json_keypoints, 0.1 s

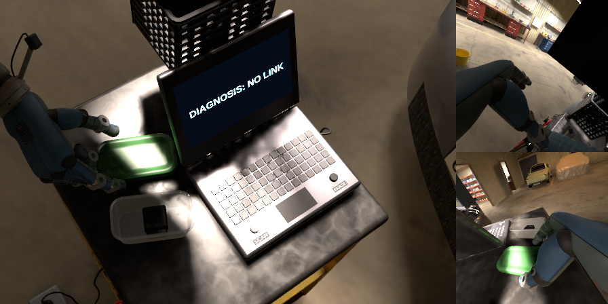R 707 -313 961, 51 -53 -68, -72 -70 0, 68, tips 26 10 198, 27 139 200, 11 70 118, -18 65 105. L 630 80 1267, 54 -67 -51, -76 -65 6, 154, tips 26 17 196, 37 -167 199, 7 -168 200, -22 -169 194. Camera 377 -714 1988, 42 18 -89, 54 -84 8
{"right": {"points": [646.2, -250.2, 1042.5, 739.0, -282.8, 960.8, 675.5, -344.2, 960.9], "thumb": [26.4, 10.3, 198.2], "index": [26.5, 138.9, 200.0], "middle": [10.5, 70.1, 118.0], "ring": [-18.4, 64.6, 104.7]}, "left": {"points": [565.2, 160.2, 1328.1, 564.3, 23.2, 1271.9, 695.4, 136.5, 1261.6], "thumb": [26.4, 17.3, 196.4], "index": [37.1, -167.0, 198.5], "middle": [7.0, -167.6, 199.6], "ring": [-22.1, -168.6, 193.7]}}

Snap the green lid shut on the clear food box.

{"right": {"points": [651.4, -255.8, 1027.0, 746.0, -286.0, 945.1, 679.7, -351.2, 945.4], "thumb": [26.6, 6.9, 198.2], "index": [26.8, 142.4, 199.9], "middle": [10.9, 70.2, 119.7], "ring": [-18.4, 64.6, 106.7]}, "left": {"points": [565.2, 160.3, 1328.1, 564.3, 23.2, 1272.0, 695.5, 136.5, 1261.7]}}
